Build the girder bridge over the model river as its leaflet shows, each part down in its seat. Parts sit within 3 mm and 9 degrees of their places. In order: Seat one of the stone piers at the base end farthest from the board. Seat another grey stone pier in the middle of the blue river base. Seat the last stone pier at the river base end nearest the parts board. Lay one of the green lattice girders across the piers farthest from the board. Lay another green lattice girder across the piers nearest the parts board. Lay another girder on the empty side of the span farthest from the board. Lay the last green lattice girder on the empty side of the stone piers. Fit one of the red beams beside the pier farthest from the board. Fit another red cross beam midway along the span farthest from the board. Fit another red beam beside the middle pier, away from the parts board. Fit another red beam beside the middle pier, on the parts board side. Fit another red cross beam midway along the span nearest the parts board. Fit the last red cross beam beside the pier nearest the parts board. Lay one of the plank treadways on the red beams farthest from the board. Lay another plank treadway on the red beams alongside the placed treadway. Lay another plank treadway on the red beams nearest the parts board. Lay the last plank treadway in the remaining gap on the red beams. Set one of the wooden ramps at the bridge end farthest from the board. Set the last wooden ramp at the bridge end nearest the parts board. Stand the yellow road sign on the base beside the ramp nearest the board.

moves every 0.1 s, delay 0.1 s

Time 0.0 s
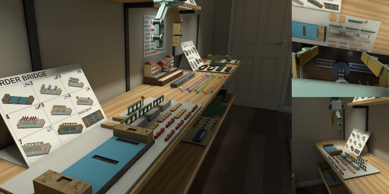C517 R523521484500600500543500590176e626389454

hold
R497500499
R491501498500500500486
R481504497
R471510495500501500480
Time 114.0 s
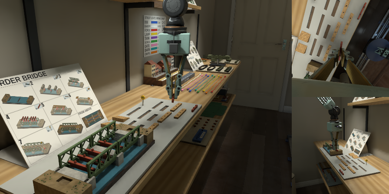C517 R525566482501600501599499488007e609403458

R459497452499484501500
R458499452499484501500
R458501452498484502500
R459502452498484502500
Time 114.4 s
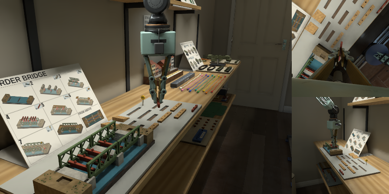C517 R508565461502600501599498511007e600410446

R459501452499484502500
R458502452499484502500
R459504452499484501500
R460506454499485501500
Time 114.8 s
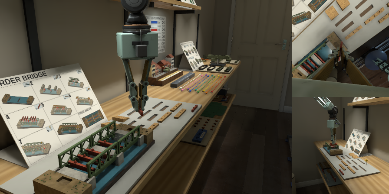C517 R491566440502600501594498535007e590419435

R464509459499487502500
R471511466499489502500
R481516478498492502500
R490521489499493502500
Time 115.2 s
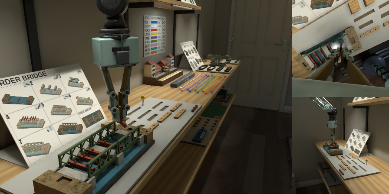C517 R479569426502600501587498549007e583428428

R496524497499488502500
R499522499499482501500
R500517500499476501500
R500511500500472501500
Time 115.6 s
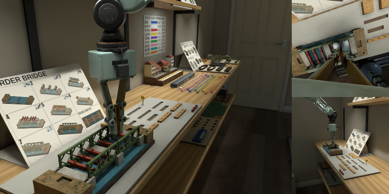C517 R477578425501600500575499566007e579434426

R500505500500476501500
R500503500500482500500
R500502501500489500500
R500500500500494500500
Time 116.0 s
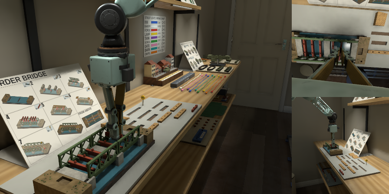C517 R477581425500600500548500588007e578435427

R500500500500497500500
R500500500500498500500
hold
hold
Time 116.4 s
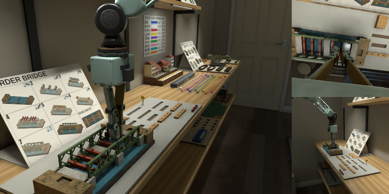C517 R477581425500600500545500589007e578435427

hold
R500501500501499500500
R500503500
R500504499
R500505500
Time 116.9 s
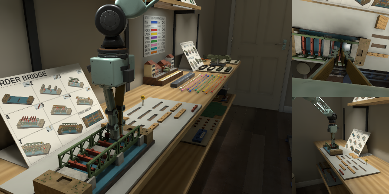C517 R477582425500600501544499590007e578435426

R500505500
R500506500
R500505500
R500503500
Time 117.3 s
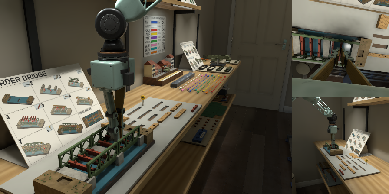C517 R477584425500600501544499590007e577437426

hold
R500501500
hold
hold
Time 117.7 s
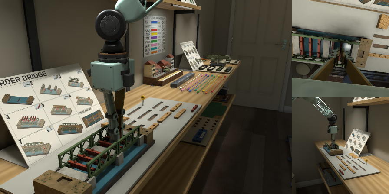C517 R477585425500600501544499590007e577437426

R500500500500500500510
hold
hold
hold
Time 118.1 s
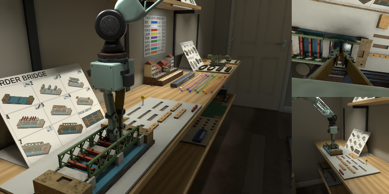C517 R477585425500600501544499590017e577437426

R500499500
R500494500
R501488501
R503481504500499500500
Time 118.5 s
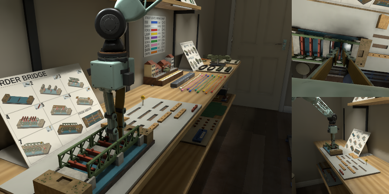C517 R477583425500600501544499590017e577437426

R506477509500496500500
R515479520500492499500
R525484532500488499500
R532489542500484499500
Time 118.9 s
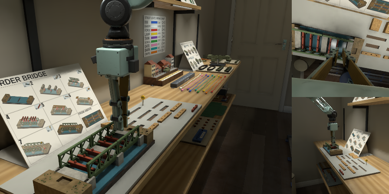C517 R483574433500600501534499594017e584427431

R537491547500481499503
R538495549500480499500
R538497549500481499504
R538499548500481498500
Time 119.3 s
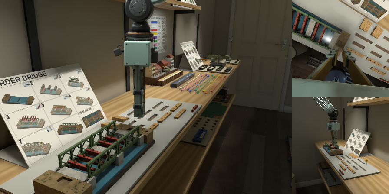C517 R497571451499600500509500600021e592418440

R538500549501481498500
R537500549501481498500
R538500549501480498500
R537500549501480498500
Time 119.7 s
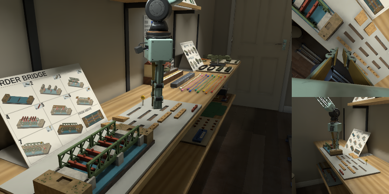C517 R515571475499600500476500597021e603408455

R538500549501481499500
R538500550501481499500
R538500549501481498500
R537500549501481498500
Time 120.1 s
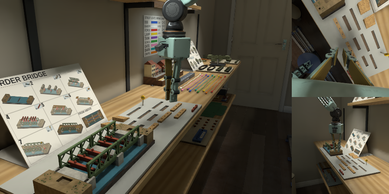C517 R532571496499600499449500586021e611404468

R538500549501481499500
R538503549501481499500
R538506549502481499500
R537511548502481499500
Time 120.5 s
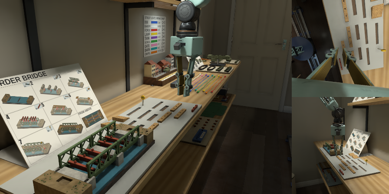C517 R548572517499600499426500568021e620401480

R535515546501482499500
R530524540501484498500
R525530532502487498500
R515529520502492499500
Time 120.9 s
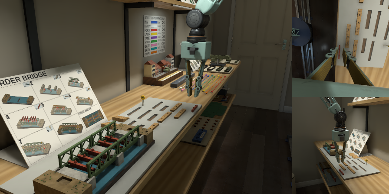C517 R561582535499600499412500548021e623405493

R507524510
R502517504502499499500
R501511501
R500506500501500500500
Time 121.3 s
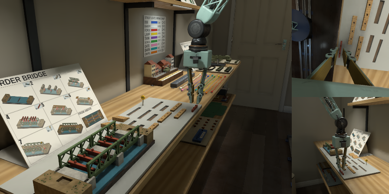C517 R563589538500600500410500544021e620410497

R499504500
hold
hold
R500503499
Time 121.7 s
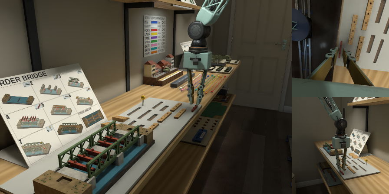C517 R563590538500600500411500545021e620410497

R501507499
R500510499
R500509500
R500509500
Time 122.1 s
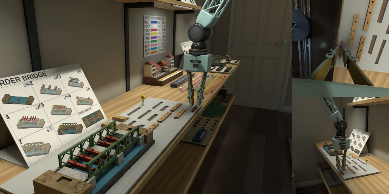C517 R563594537500600500411500545021e619412498

R500508500
R500506500
R500504500500500500479
hold
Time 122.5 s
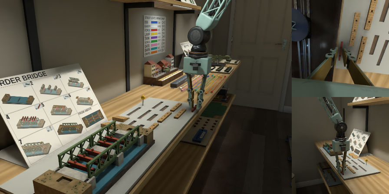C517 R563597537500600500411500545021e617414499

hold
hold
hold
hold
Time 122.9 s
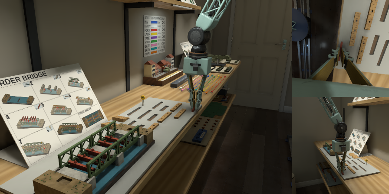C517 R563597537500600500411500545007e617414499

R500499500
R500494500
R500487500
R498475498
R495464494500502500500
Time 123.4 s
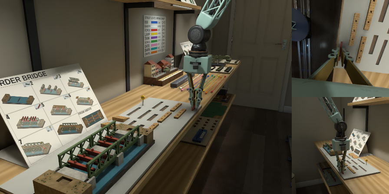C517 R563594537500600500411500545007e618412498

R487455484500505500500
R480454474500507499500
R472460464500509499500
R467468458499511499500
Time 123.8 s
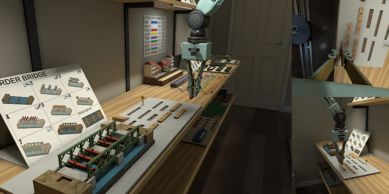C517 R558577531499600501414499550007e623402489

R462477454499512500500
R461483452498513500500
R460488450498513500500
R460493449498513501500
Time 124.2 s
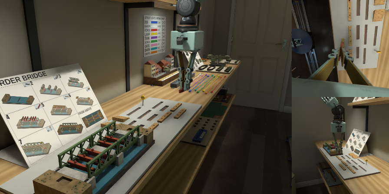C517 R541564509501600501426500567007e618399471

R459496448499514501500
R459498449499514501500
R459500450499514501500
R460501450499513501500
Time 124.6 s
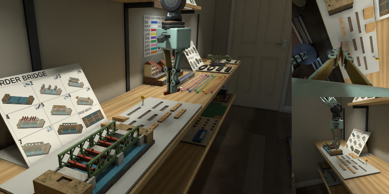C517 R524562487502600501441500581007e609403459

R460501449499513502500
R460501450499514502500
R460502450499514502500
R459503450499513502500
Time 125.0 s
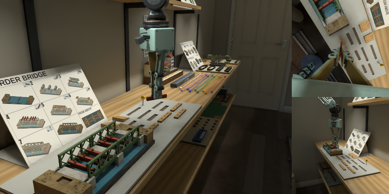C517 R509562468501600502457499590007e602408450

R460504449499513502500
R460506450499514502500
R463510453498513501500
R467514459498511501500
